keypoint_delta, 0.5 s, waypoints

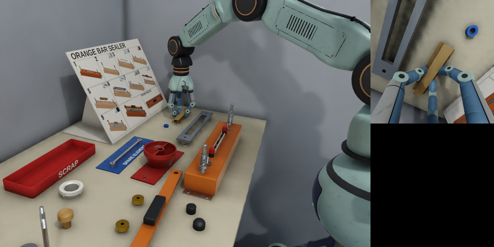R 11 415 1104, 6 100 -3, -94 7 33, 26, tips 0 -20 149, 19 12 147, -18 12 147. Base. Camera 437, 3 38 92, 100 -7 0

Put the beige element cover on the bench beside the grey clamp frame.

R500503499504501500494501503t500496500i503502500m497502500 B500500500
